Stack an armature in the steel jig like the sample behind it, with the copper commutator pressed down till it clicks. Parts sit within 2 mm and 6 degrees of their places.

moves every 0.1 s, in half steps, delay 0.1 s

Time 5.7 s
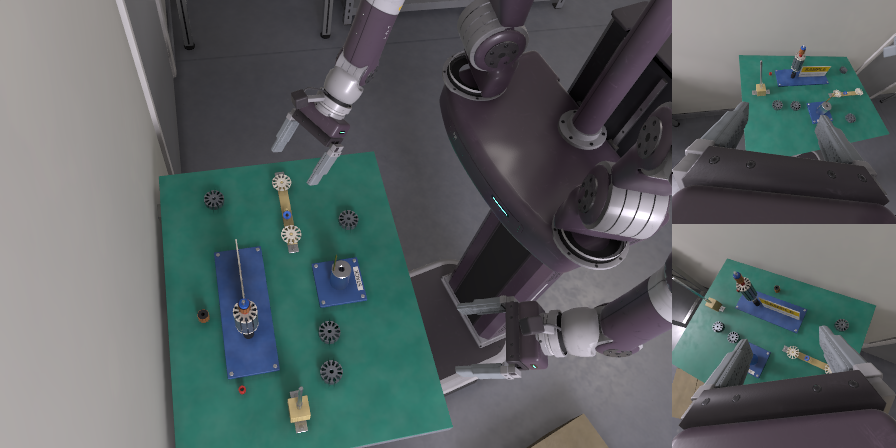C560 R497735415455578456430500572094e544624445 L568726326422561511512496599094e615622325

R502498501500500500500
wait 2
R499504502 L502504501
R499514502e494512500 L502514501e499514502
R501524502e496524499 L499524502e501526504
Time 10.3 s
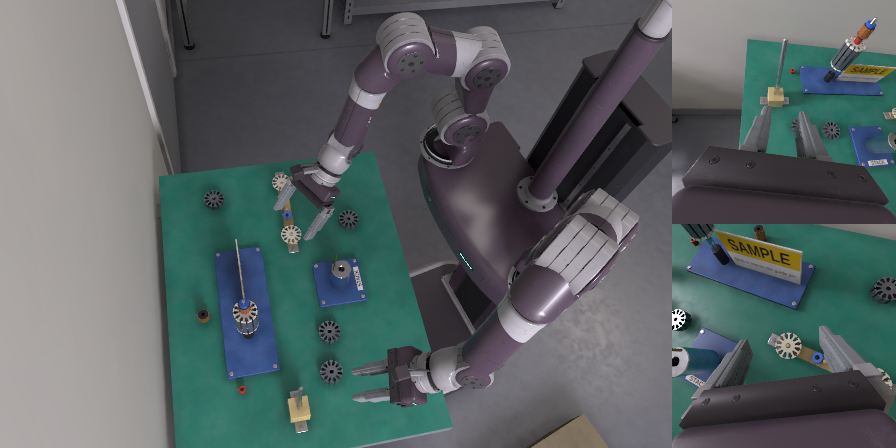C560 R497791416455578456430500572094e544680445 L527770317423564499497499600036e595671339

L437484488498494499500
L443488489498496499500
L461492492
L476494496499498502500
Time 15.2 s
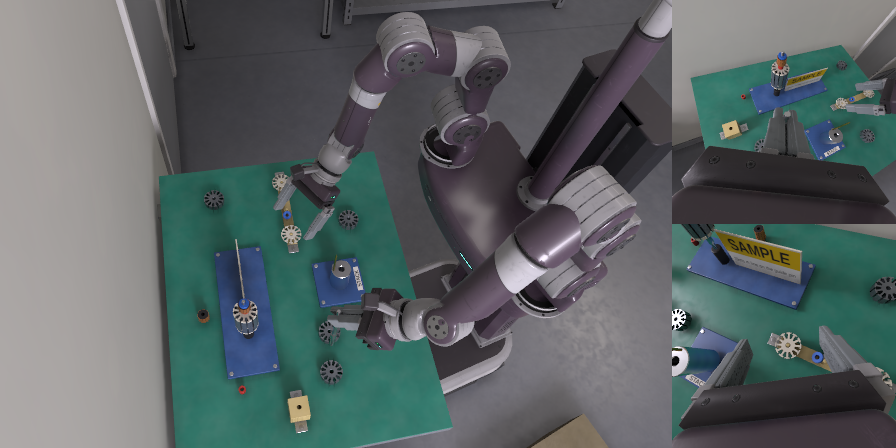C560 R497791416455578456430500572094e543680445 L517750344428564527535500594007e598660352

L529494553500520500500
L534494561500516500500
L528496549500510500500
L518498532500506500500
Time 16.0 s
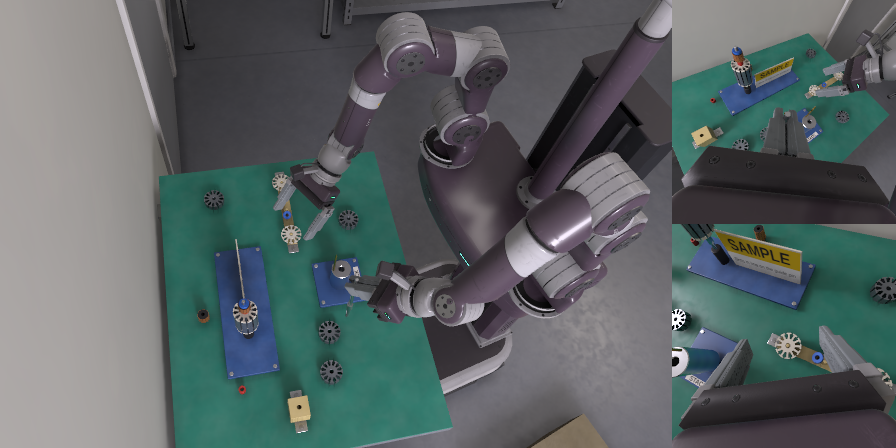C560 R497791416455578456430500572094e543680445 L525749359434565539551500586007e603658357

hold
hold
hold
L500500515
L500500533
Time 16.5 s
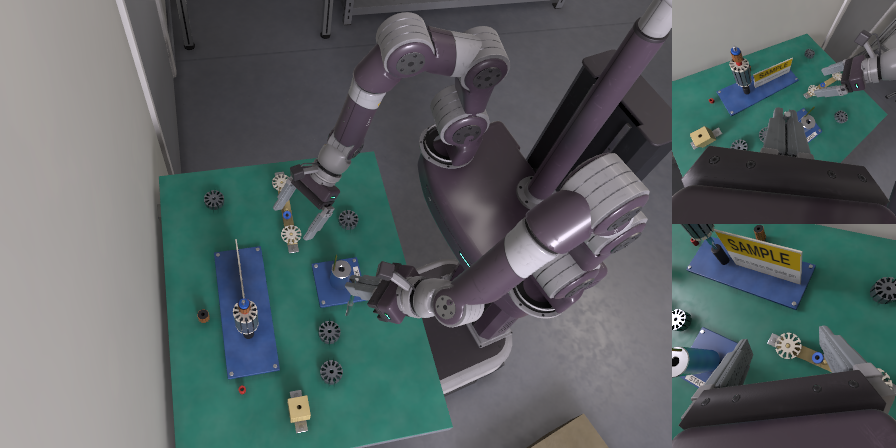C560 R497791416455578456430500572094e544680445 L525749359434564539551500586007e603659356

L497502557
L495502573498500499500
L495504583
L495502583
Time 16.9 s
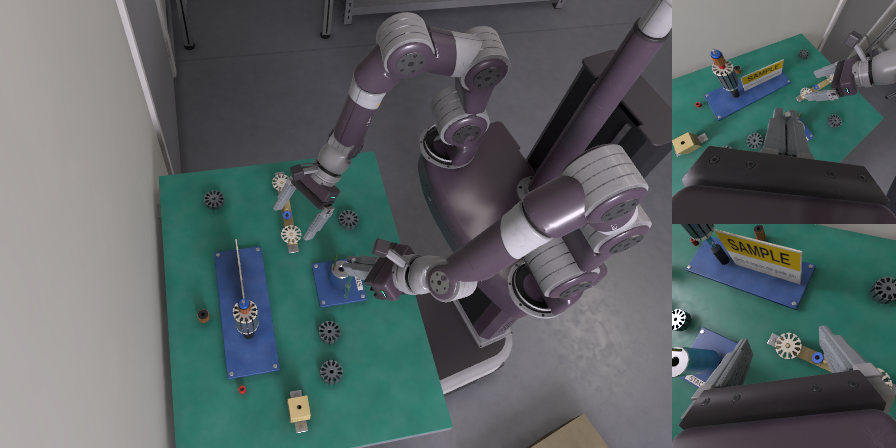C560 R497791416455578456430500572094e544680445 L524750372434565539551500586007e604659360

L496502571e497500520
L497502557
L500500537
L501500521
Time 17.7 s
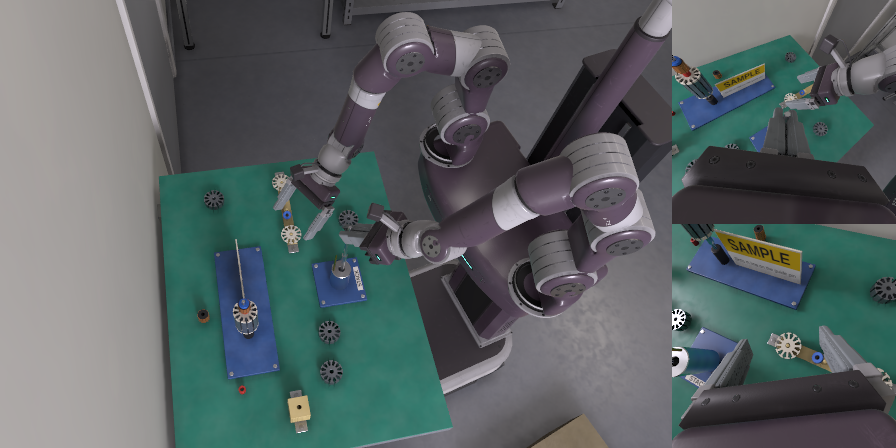C560 R497791416455578456430500572094e543680445 L522751388435565539551500586007e603659366

L502510501
L502512499
hold
L502502501
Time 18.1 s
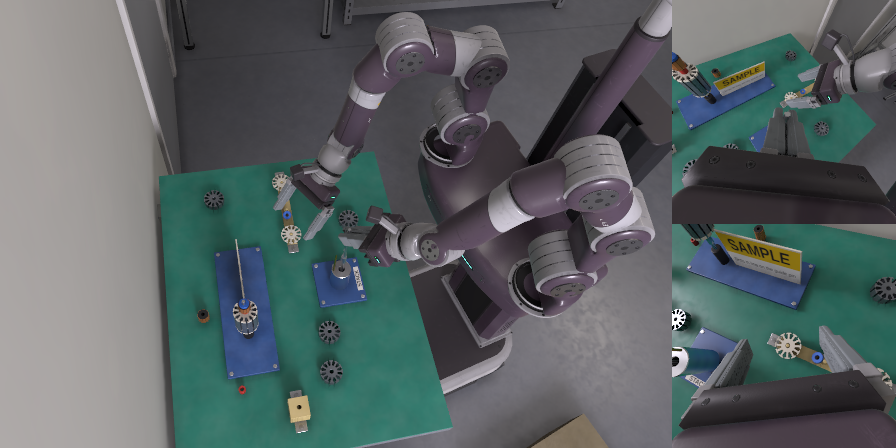C560 R497791416455578456430500572094e543680445 L522754388435565539551500586007e602660366

hold
hold
R500500500500500500476 L502500499
R497514497500498500500 L502506499
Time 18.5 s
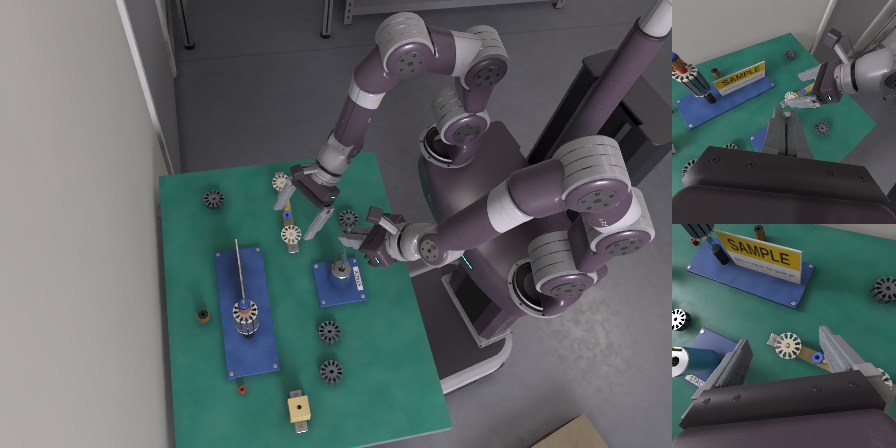C560 R497791416455578456430500572094e543680445 L522754388435565539551500586007e601661366

R495528497500496500500 L502516501
R493542494500496500500 L500522500
R491548494500496500500 L500526500
R495538495 L502530499
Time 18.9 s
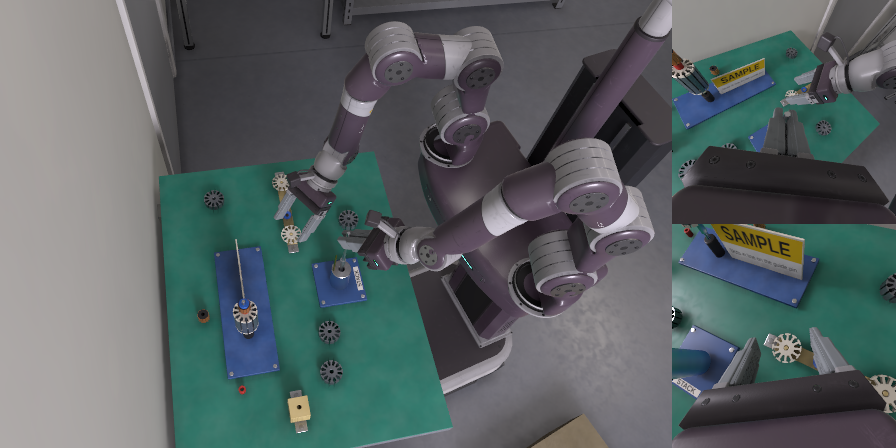C560 R496798415456578455429500570070e539685444 L522758388435565539551500586007e599662366

R499524498 L504532499
R501512498 L504530499
L502528501
L502524501
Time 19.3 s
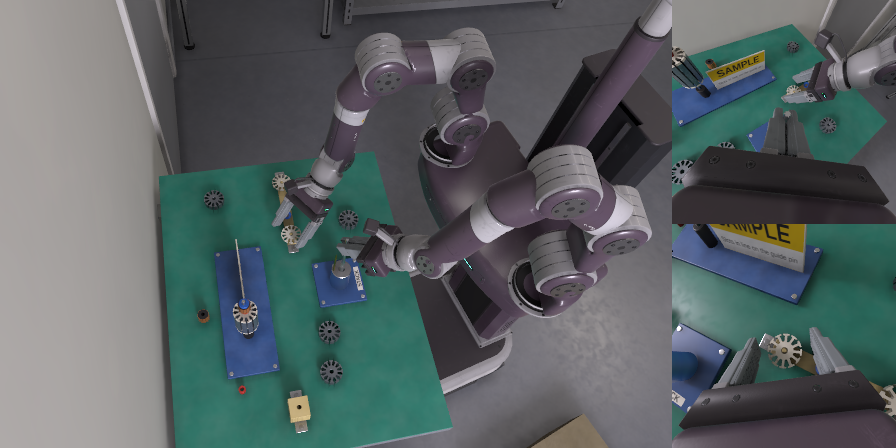C560 R495803414457578455428500569070e535691443 L522765388435565539551500586007e594666366

R502500501500500500460 L504518501
R502500501500500500460 L502510499
R502498501500500500460 L502506499500500500523
R502498501502500501490 L502502501
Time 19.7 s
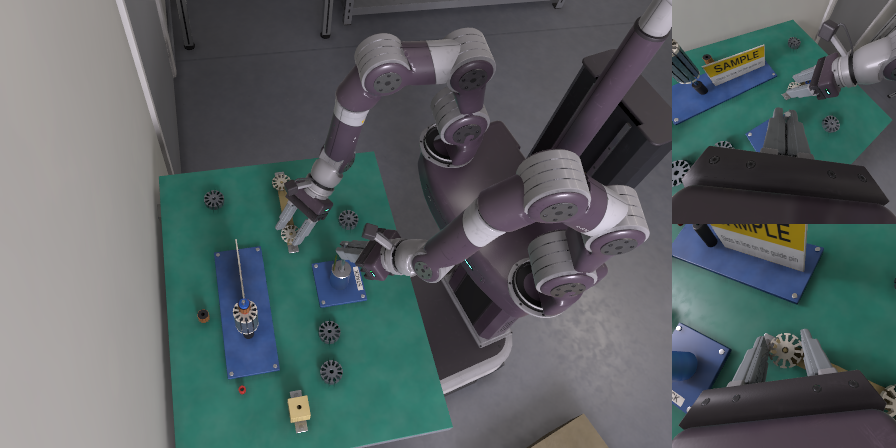C560 R495804414457578455428500569047e535691443 L522769388435565539551500586012e591669366

R502498501500500500490
R502498501500500500490
hold
hold
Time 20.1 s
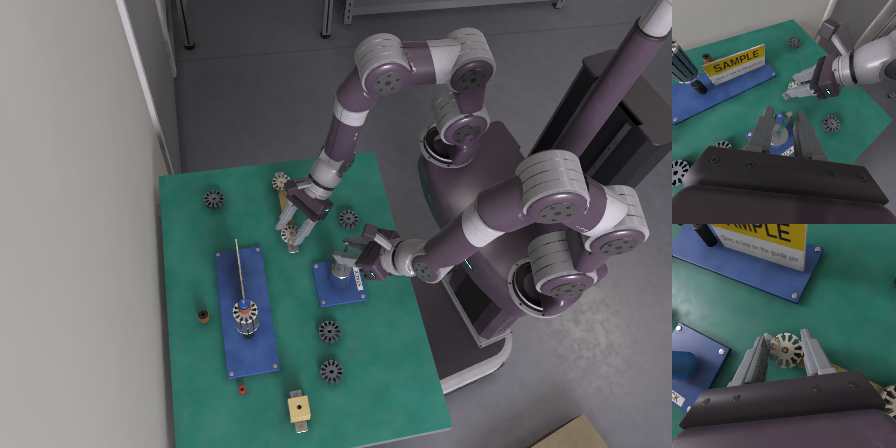C560 R495804414457578455428500569047e535691443 L522769388435565539551500586030e591669366

hold
hold
hold
R502482501 L514492493
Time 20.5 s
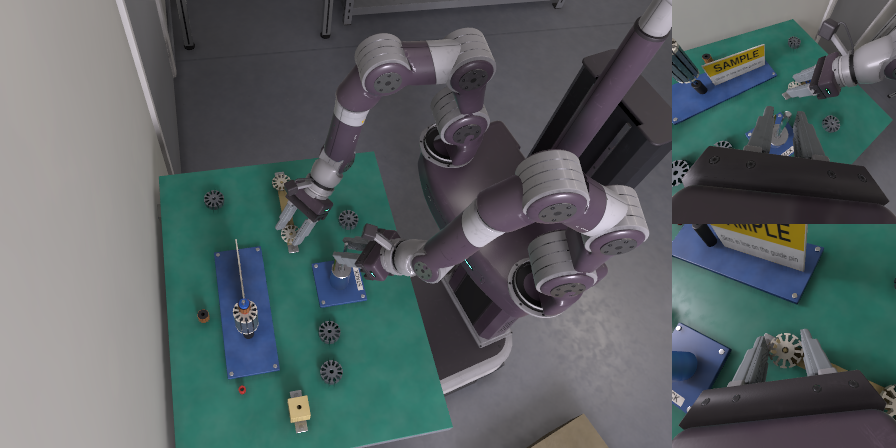C560 R495804414457578455428500569047e535691443 L522769388435565539551500586030e591669366

R504462499 L529488483
R512446495 L539486471
R521440489500498500500 L539492461499498502540
R526448486500490500500 L522508456498494499500
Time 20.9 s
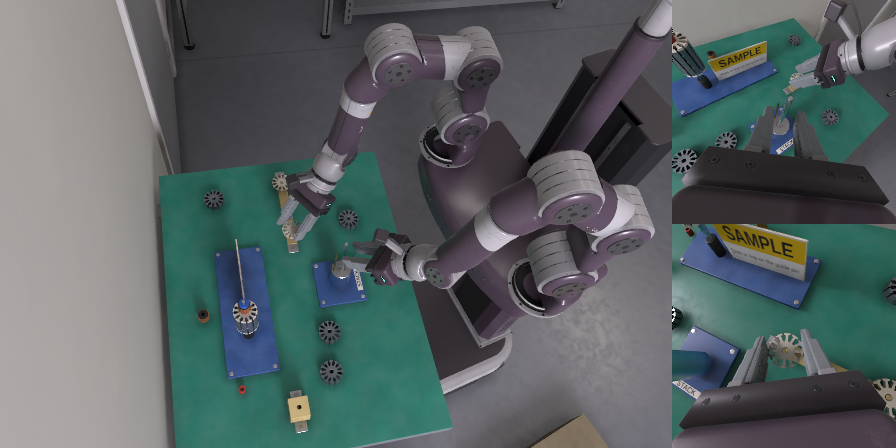C560 R496796413457578455428500570047e539685443 L528767383434565539551500586030e595667364

R529454485500484500500 L502526453499488498500
R543444478500478500500 L486548443499482498500
R560426468498474499500 L481558431499480498500
R572414463498472499500 L484556434499480498500
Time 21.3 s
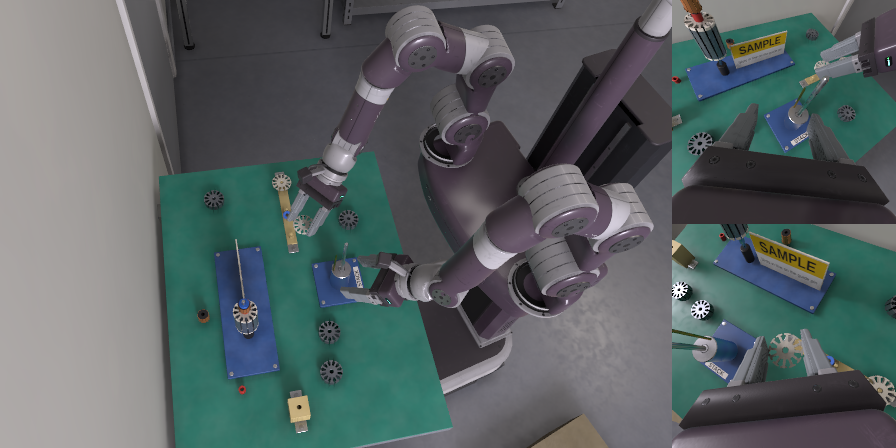C560 R504784410462578451421499561047e547675444 L528774373432566533543500590070e593670360

R574414464501470498500 L487548441499480498500
R564426469501472498500 L488542451498482499500
R552440475499476498500 L487540455498482499500
R539456479499478498500 L484542460498486499500
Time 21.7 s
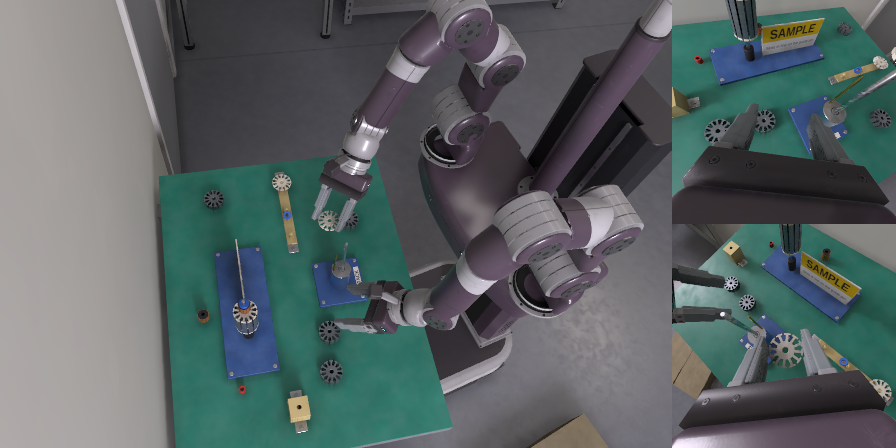C560 R517768403471578445411499545047e563662446 L525784361429566524532500595070e585678354

R534464480498478499500 L484544465498490499500
R536464472498482499500 L488536474498494499500
R540462465500488500500 L493522486498496499500
R535470470e526490505 L498508493e477506492
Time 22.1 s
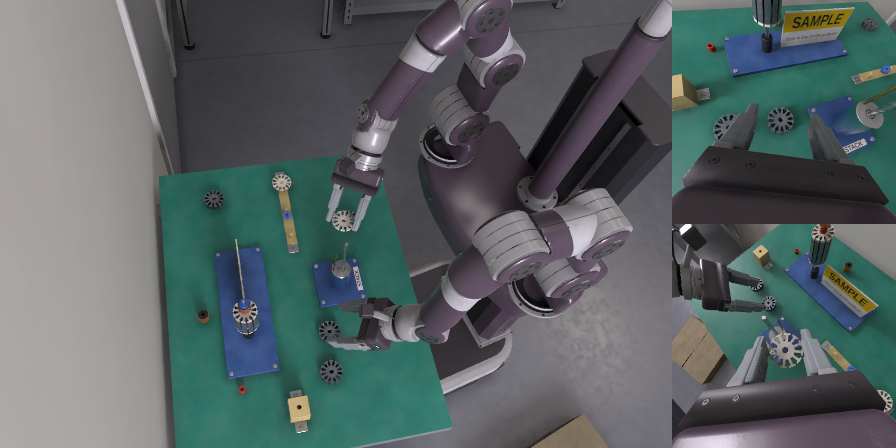C560 R524760398479578441406499533047e570657447 L521793355428567519526500597070e579686350

R522484479498496499500e510490501 L501504498
R509494488499496498500
R504498493
hold
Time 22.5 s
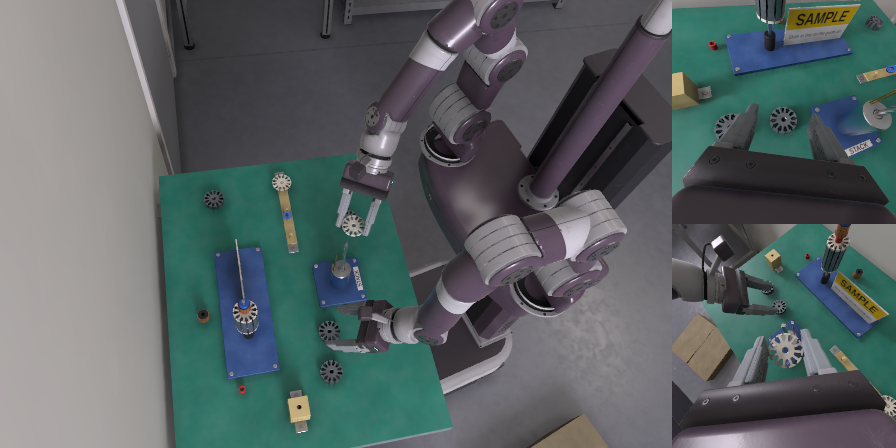C560 R528757394481578441405500530047e574655448 L521794354428567519526500597070e576687348

hold
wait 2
R502498501
hold
hold
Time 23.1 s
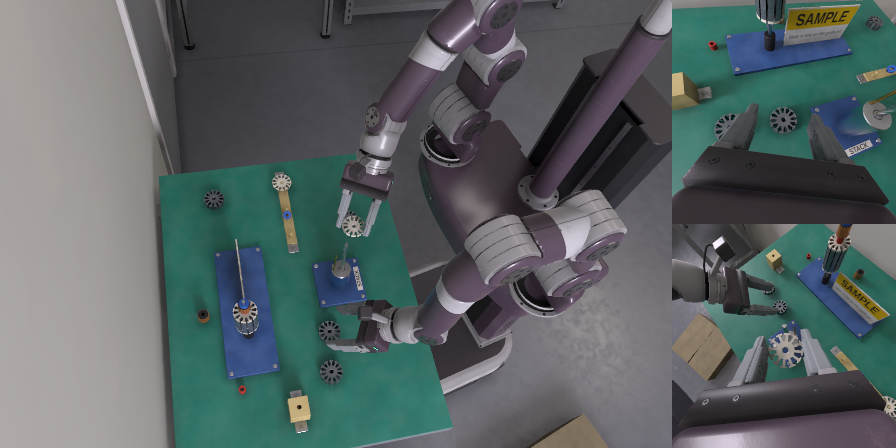C560 R528757394481578440405500530047e573655447 L521794354428567519525500597070e576687348

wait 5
R499500489
R494500478
R490502466
R487502463500502500500
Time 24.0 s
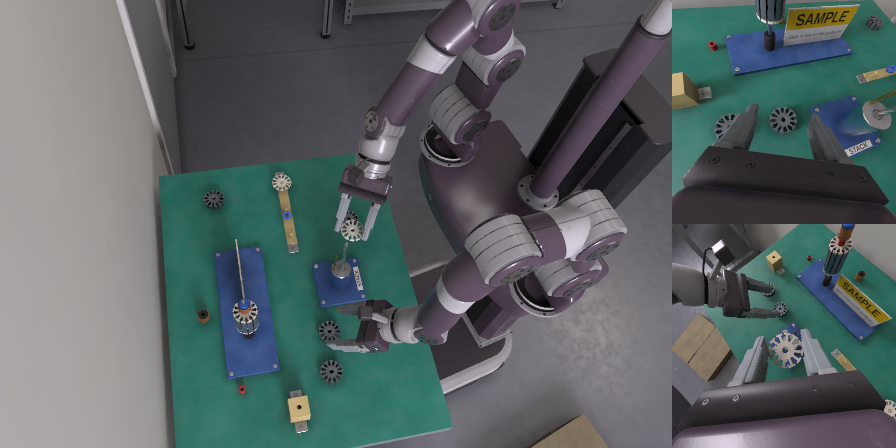C560 R527757391481578441405500530047e572655446 L521794354428567518525501597070e576687348

R491500473
R494498484
R498500493
R501502496
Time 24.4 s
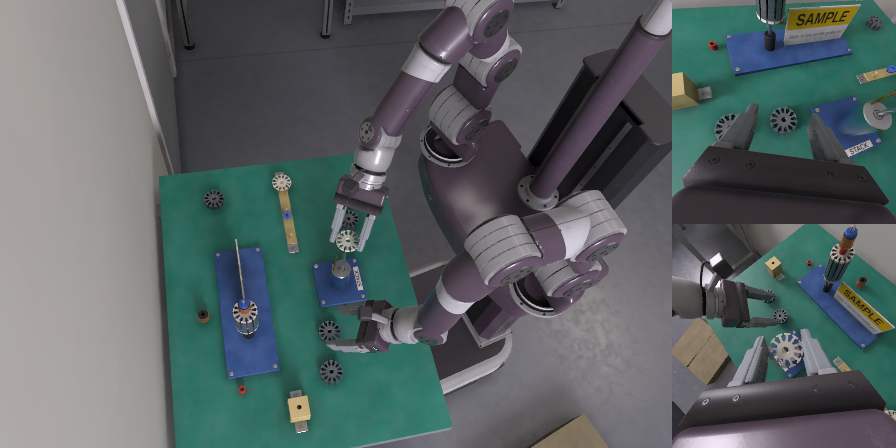C560 R525758385481578441405500531047e569656443 L521794354428567519525500597070e576687348

R502504499
R500508500
R499510502
R501510502
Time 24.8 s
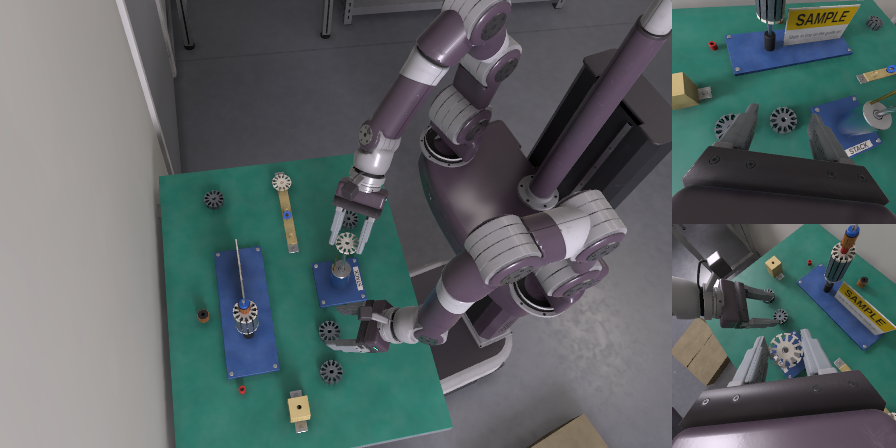C560 R525759385481578441405500531047e568657442 L521794354428567519525500597070e576687348

hold
hold
hold
R502508501 L497504503
R502524501 L488516507
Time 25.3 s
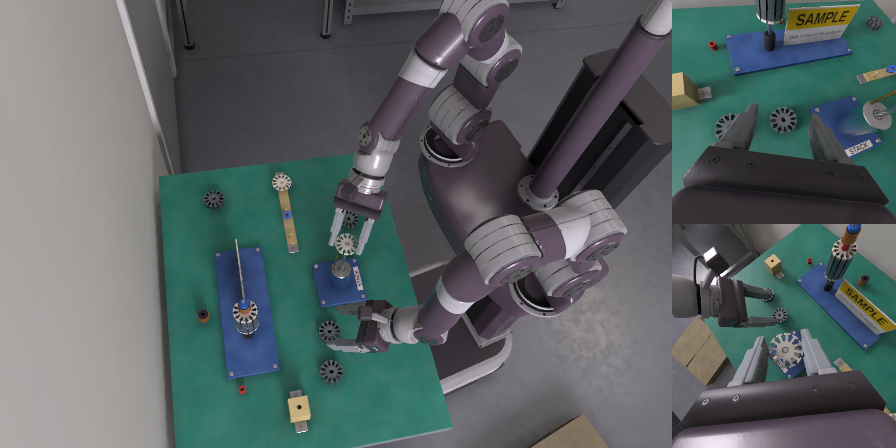C560 R525760385481578441405500531047e567657442 L521794354428567519525500597070e576687348

R502538501 L481532509500498500500
R500544500 L479544509
R499542502 L486542507
R501534502 L495532505
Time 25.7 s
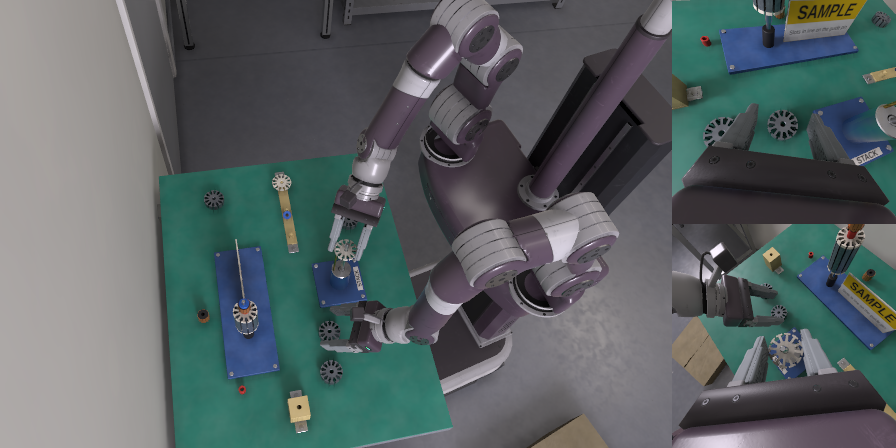C560 R525767385481578441405500531047e564662439 L517800356428567518525500597070e572693349

R504536501 L499518502
R504550501 L502508501
R499560502 L502502501500500500460
R499562502 L500500500500500500460
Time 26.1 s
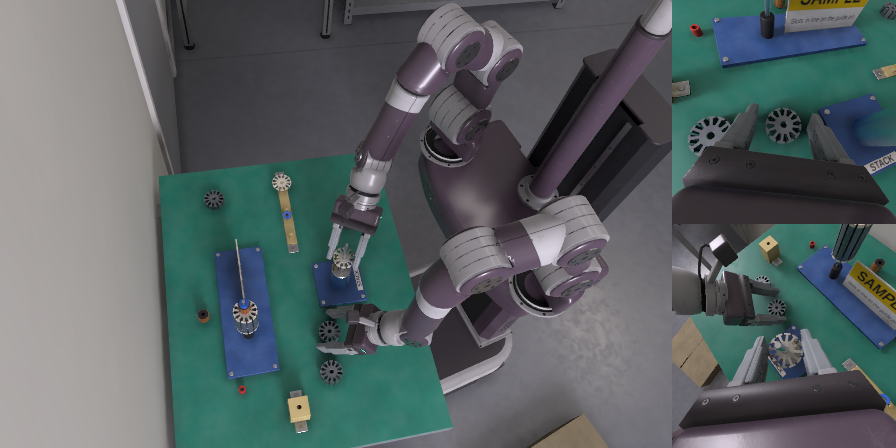C560 R525777385481578441405500531047e559668436 L517805356428567518525500597070e569698349

R501552502 L500500500500500500460
R501534502 L500500500500500500490
R501516502 L499500502500500500490
R502506501 L501498502500500500490
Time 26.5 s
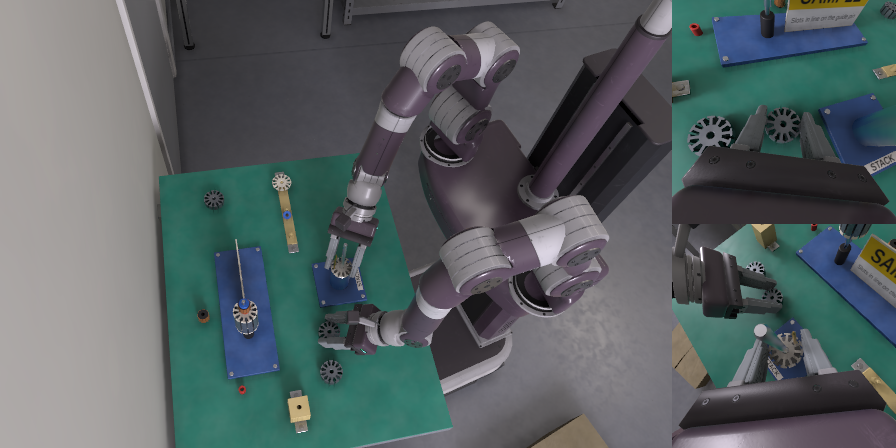C560 R525788385481578441405500531047e554677432 L517805356428567518525500597047e569698349

R502502501500500500516
R502500501
hold
hold
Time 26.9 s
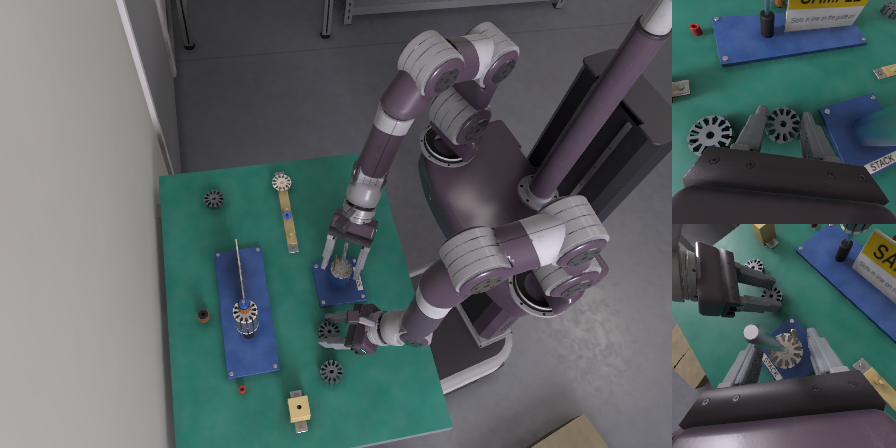C560 R525789385481578441405500531063e553677432 L517805356428567518525500597047e569698349

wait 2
R506492516 L502484501
R512486534499500502507 L502466501
R517484562 L505448505
R518488588 L509440513
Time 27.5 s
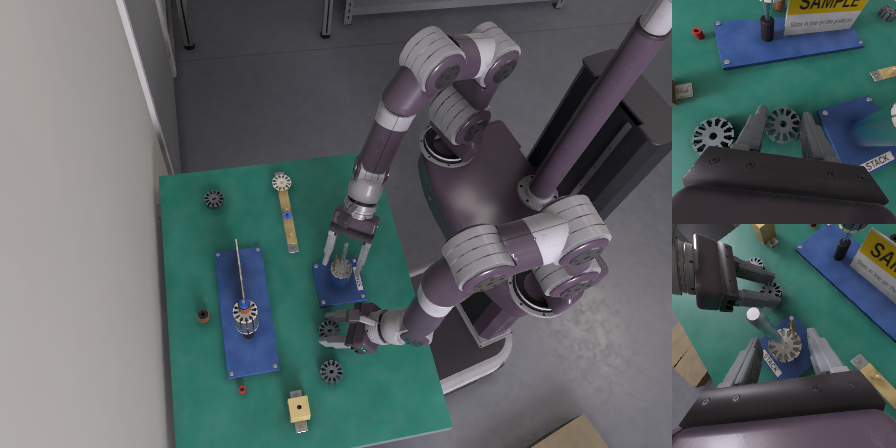C560 R526787388481578441405500531067e555676434 L517802356428567518525500597047e570695350

R514500605498500501500 L512444518500506500500
R510512612496498501500 L515450523500512500500
R508520612496498501500 L521438530500518500500
R509522608496498501500 L527420540502520501500
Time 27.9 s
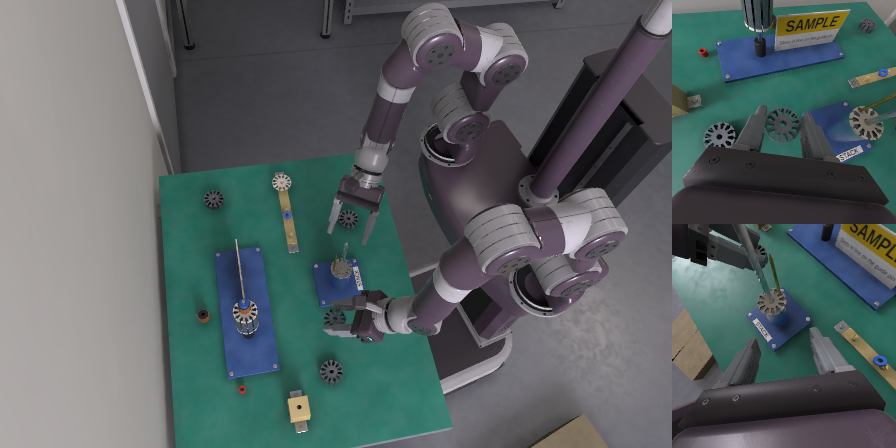C560 R529787408480576439405500530070e553675447 L519791359429568520528500596047e576684352

R510526594498500501500 L533408548502520501500
R507528574499500502500 L535408548500520500500
R504524549 L530418541500520500500
R502518525 L524434535502520501500
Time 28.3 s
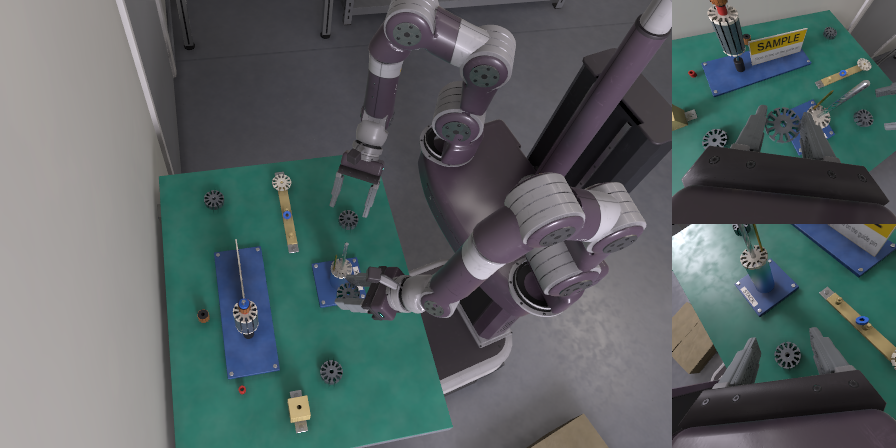C560 R530792427480574436404500529070e547680463 L525773368432568529540501591047e590670357

R501512511 L519446530502518501500
R501506504 L515454529502518501500
L514456535502514501500
R500500500500500500500 L512460540500508500500
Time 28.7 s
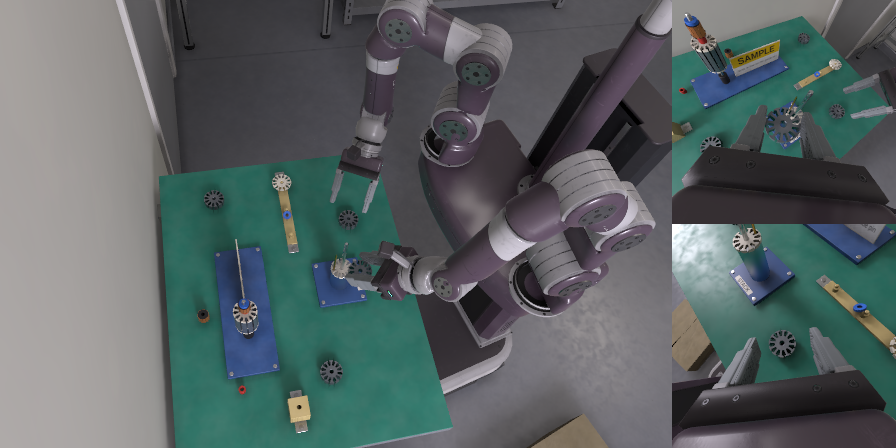C560 R530794430480574436404500529070e546682467 L529761375437567538552501586047e599661361

L508472533500506500500
L504486524
L501494513
hold
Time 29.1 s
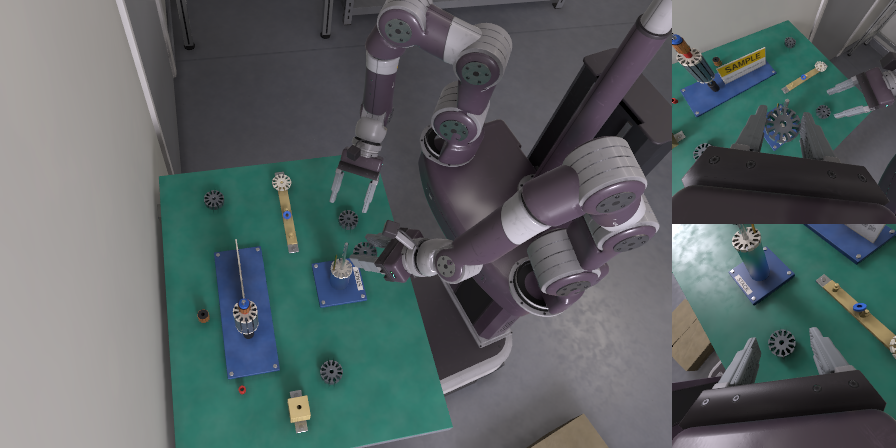C560 R530795431480574436404500529070e545683467 L531755382438567541556501583047e604658364

hold
R502498501
hold
hold
L500498500
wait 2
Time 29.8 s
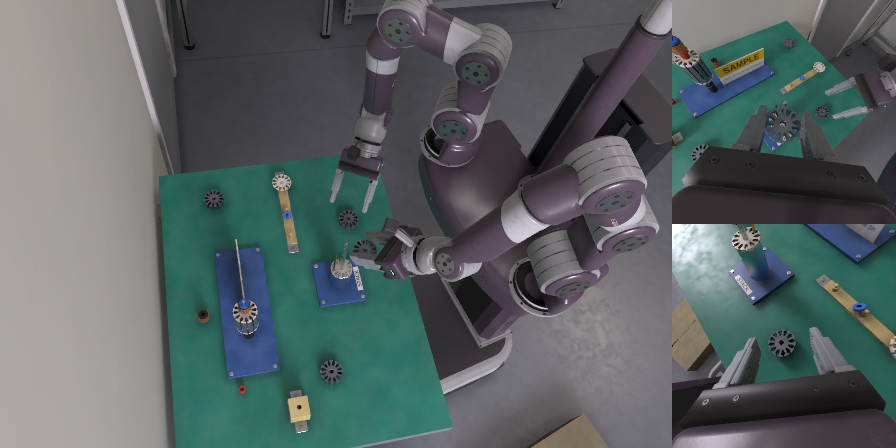C560 R530795431480574436404500529070e545683467 L531755382438567541556500583047e604658364

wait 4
L492500508
L479500515e476502504
L469500523e469502506
L465498524e471504507
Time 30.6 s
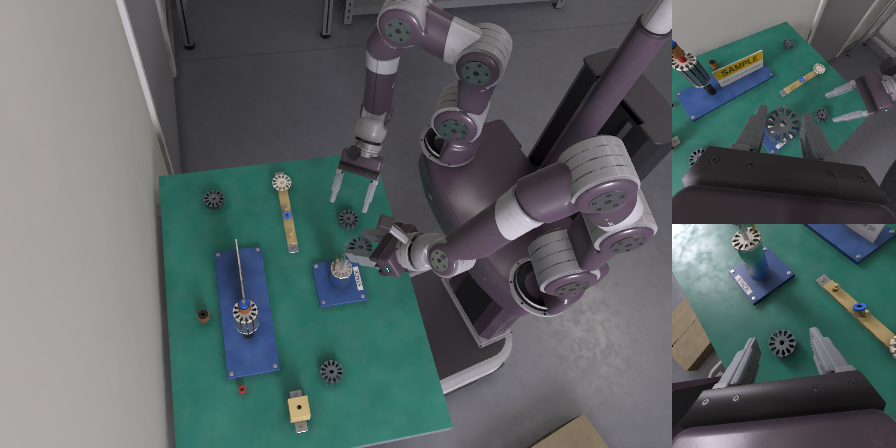C560 R530794431480574436404500529070e545683467 L528755385438567541556500583047e602659364

L475500518
L485498510
L493498504
L498502501
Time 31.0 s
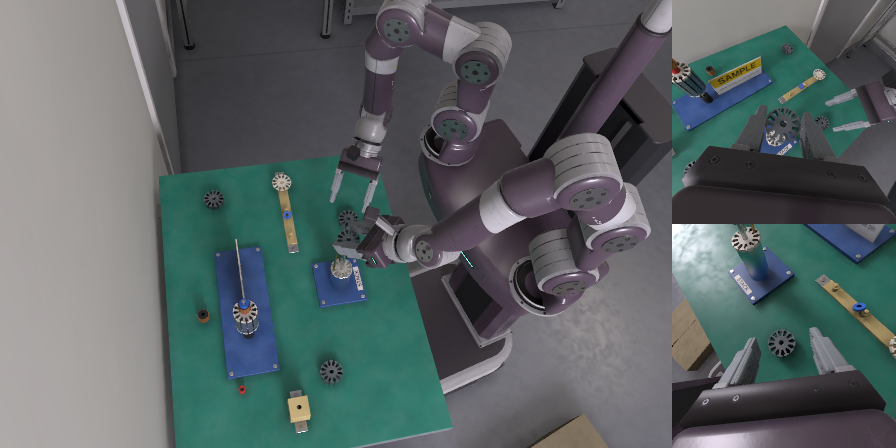C560 R530795431480574436404500529070e545683467 L522756388438567541556500583047e598659365

L500504500
L502506499
L502508499
L501508498
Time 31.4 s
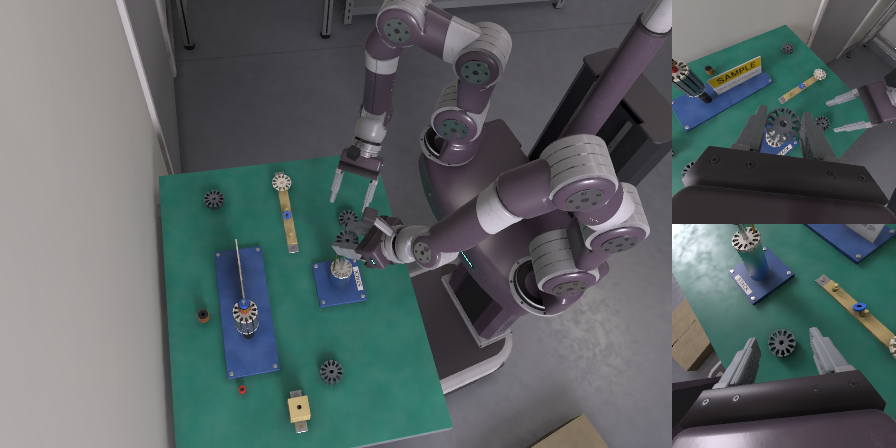C560 R530795431480574436404500529070e545683467 L522757388438567541556500583047e596660365

L502506501
L502502499501498498500
L502498499
L502498499500500500500
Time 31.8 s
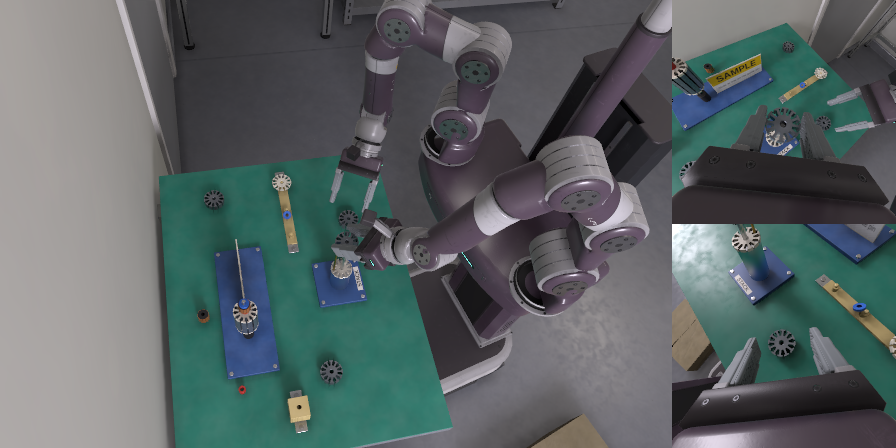C560 R530795431480574436404500529070e545683467 L522758388439568541555500583047e595661365

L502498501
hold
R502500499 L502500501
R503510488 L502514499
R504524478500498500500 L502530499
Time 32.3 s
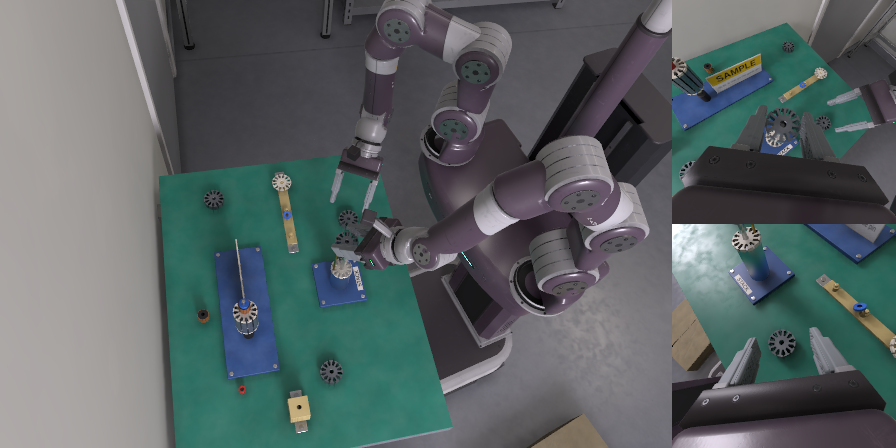C560 R530795430480574436404500529070e545683467 L522759388439568541555500583047e595661366

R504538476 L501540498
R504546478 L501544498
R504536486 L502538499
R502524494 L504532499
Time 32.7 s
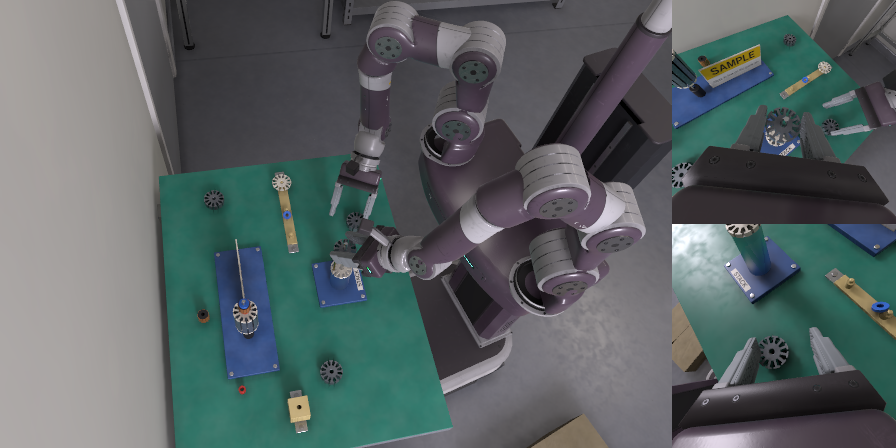C560 R531803426481574435404500528070e541690464 L522767388439568541555500583047e590666365

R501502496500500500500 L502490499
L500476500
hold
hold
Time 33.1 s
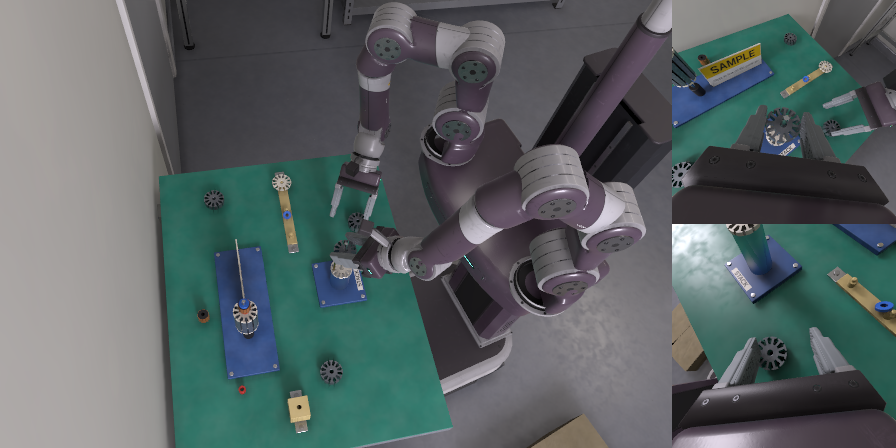C560 R531803426482574435404501528070e541691464 L522767388439568541555500583047e589666365

hold
R500496500499500502500 L502500499
R504488499 L502508499
R509482498498496501500 L501520498
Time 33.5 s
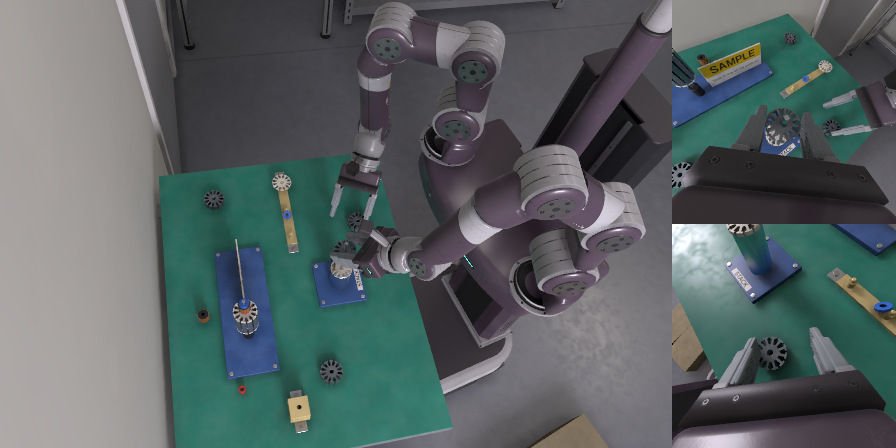C560 R531802426482574435404500528070e541691464 L522768388439568541555500583047e589666365

R513486497496488501500 L501540498
R518492496496482501500 L502554499
R521496497493478502500 L502560501
R522500495493478502500 L502556499
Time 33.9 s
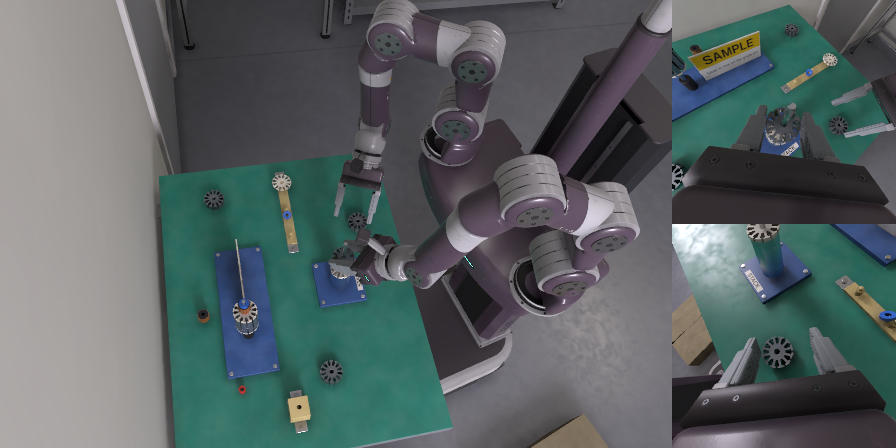C560 R534800425487572432402500519070e541689465 L522777388439568541555500583047e583672365

R518506496496484501500 L502542499
R511510497498492501500 L502524499
R507514498 L502510499
R503518497 L502504499499500502516
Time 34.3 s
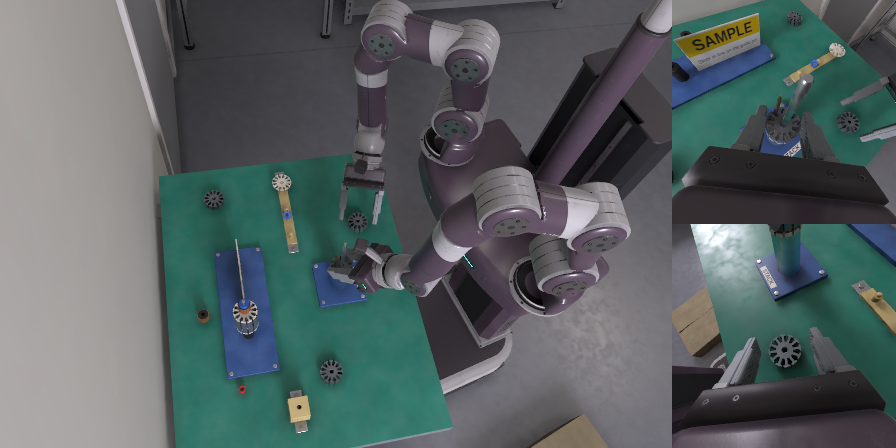C560 R537801425493569428400499509070e539692467 L522785388439568541555500583047e577679365

R503518497
R502514499 L502500501500500500500
R502508499500500500500 L502498501
R501504498500500500460
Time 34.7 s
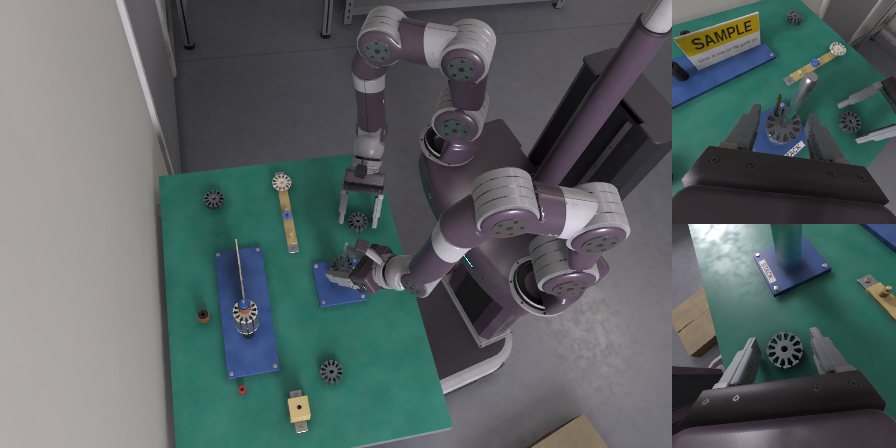C560 R537805424493569428400499509070e537696468 L522786388438567541555500583063e577680365

R501500498500500500460
R502500501500500500460
R502500501500500500490
R502498501500500500490
